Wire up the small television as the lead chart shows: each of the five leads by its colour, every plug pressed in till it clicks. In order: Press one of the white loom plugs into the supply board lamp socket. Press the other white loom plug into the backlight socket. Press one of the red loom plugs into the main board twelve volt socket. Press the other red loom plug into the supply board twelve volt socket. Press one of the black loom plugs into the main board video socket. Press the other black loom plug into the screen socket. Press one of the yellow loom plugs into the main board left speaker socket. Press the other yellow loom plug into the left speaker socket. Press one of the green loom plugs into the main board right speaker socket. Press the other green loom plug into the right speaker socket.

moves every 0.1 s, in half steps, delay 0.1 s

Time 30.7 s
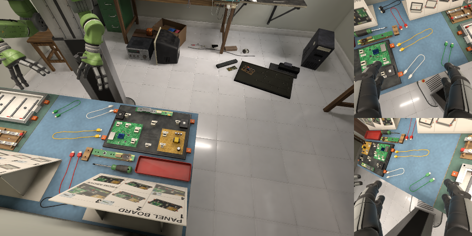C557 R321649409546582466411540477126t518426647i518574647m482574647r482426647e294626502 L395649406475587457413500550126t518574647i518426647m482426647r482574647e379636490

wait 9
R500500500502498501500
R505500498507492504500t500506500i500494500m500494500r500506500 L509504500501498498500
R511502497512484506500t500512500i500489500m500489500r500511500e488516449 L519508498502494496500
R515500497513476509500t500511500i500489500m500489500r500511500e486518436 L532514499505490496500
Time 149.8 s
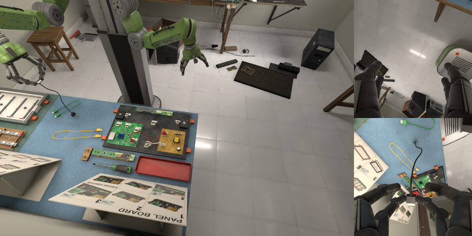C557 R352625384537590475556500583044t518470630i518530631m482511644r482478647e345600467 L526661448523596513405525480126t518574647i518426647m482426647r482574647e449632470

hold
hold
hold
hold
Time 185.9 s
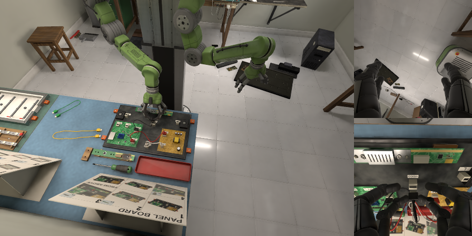C557 R469688379496592462599499487044t518470630i518530631m482517645r482484645e421617460 L601661415523596514405525480126t518574647i518426647m482426647r482574647e524631438

R500510500502504499500
R500514500502504499500
R500512500
R500510500
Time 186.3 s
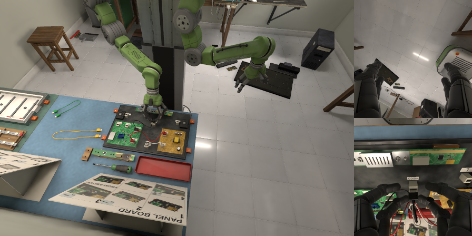C557 R469690379495593463599499485044t518470630i518530631m482517645r482484645e422617459 L601661415523596514405525480126t518574647i518426647m482426647r482574647e524631438

R498510501
R497512503
R497512503
hold
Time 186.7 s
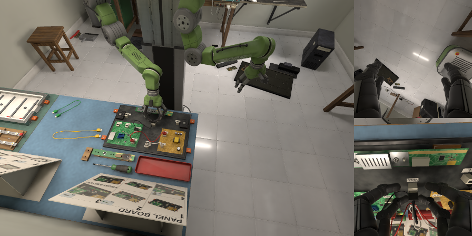C557 R469692379496593463599498484044t518470630i518530631m482517645r482484644e422618459 L601661415523596514405525480126t518574647i518426647m482426647r482574647e524631438

hold
R494512498
R495516496
R494516500
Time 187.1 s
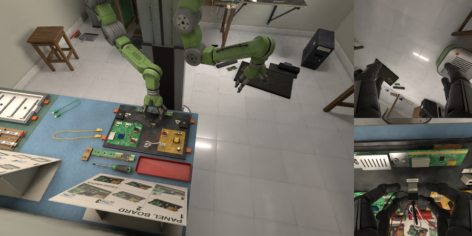C557 R469692379496593463599498484044t518470630i518530631m482517645r482484644e422618459 L601661415523596514405525480126t518574647i518426647m482426647r482574647e524631438

R494516507
R496516507
R496516507
R495514505504502501500
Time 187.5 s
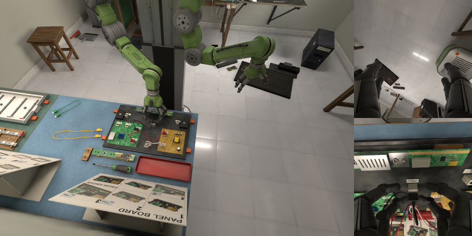C557 R469693379496593462599498484044t518470630i518530631m482517645r482484644e422618459 L601661415523596514405525480126t518574647i518426647m482426647r482574647e524631438

R494514500
hold
hold
hold
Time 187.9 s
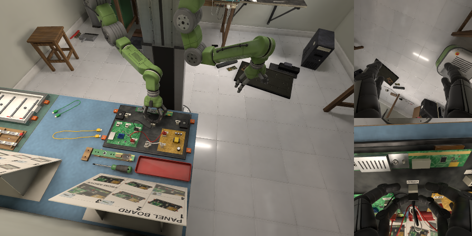C557 R469694379495593463599498483044t518470630i518530631m482517645r482484644e422618458 L601661415523596514405525480126t518574647i518426647m482426647r482574647e524631438

hold
Rm500510500r500489499
Rm500510499r500491498
Rm500510499r500491498
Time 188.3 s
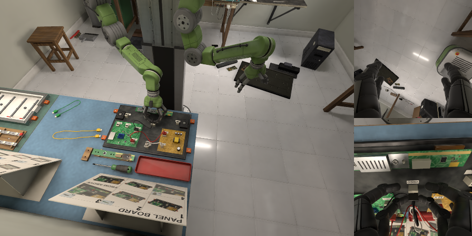C557 R469694379495593463599498483044t518470630i518530631m482518645r482483643e422618458 L601661415523596514405525480126t518574647i518426647m482426647r482574647e524631438

Rm500507500r500493501
Rm500500502r500499503
Rm500497502r500503503
Rm500495502r500504503
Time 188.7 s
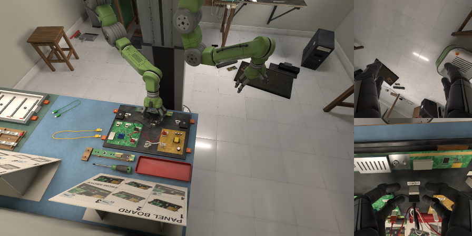C557 R468695379495593464599499483044t518470630i518530631m482528644r482474643e422618458 L601661415523596514405525480126t518574647i518426647m482426647r482574647e524631438

hold
hold
hold
hold
hold
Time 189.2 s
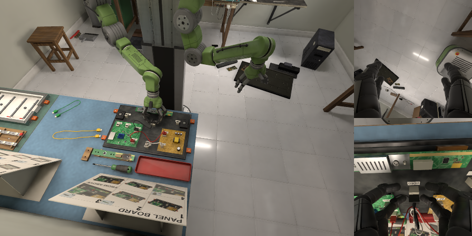C557 R469695379495593464599499483044t518470630i518530631m482523647r482477646e422618458 L601661415523596514405525480126t518574647i518426647m482426647r482574647e524631438

hold
R499494504
R500488506
R501474513
R501460519
R503442526
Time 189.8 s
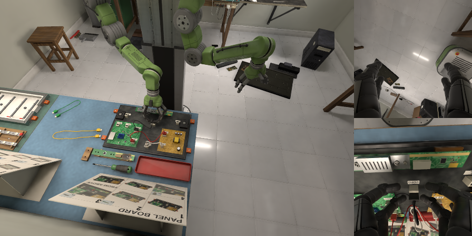C557 R469692380495593464599499483044t518470630i518530631m482523647r482477646e421617459 L601661415523596514405525480126t518574647i518426647m482426647r482574647e524631438

R504428528
R503422528
R503424528
R503442519
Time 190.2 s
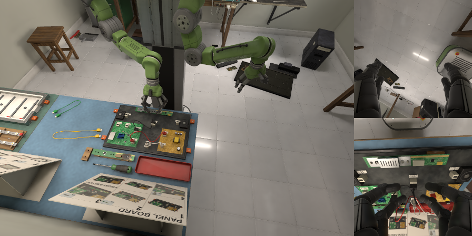C557 R470680385495593464599498483044t518470630i518530631m482523647r482477646e417613462 L601661415523596514405525480126t518574647i518426647m482426647r482574647e524631438

R501464513e495496503
R500482506e498502499
Re500502500
hold
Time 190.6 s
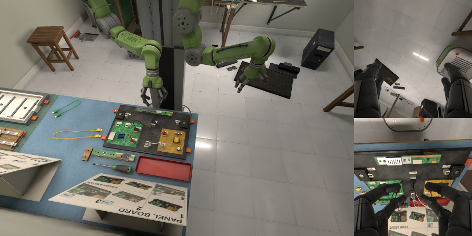C557 R470669389495593464599499483044t518470630i518530631m482523647r482477646e416611463 L601661415523596514405525480126t518574647i518426647m482426647r482574647e524632438

hold
hold
B501494500
B502483500
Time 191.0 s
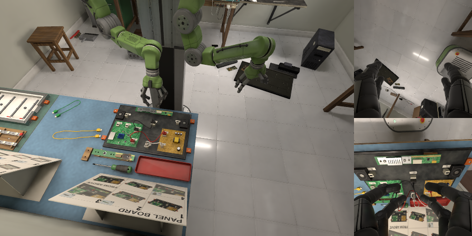C557 R470669389495593464599499483044t518470630i518530631m482523647r482477646e416611463 L601661415523596514405525480126t518574647i518426647m482426647r482574647e524632438

B503471500
B505461500
B506451500
B507443500
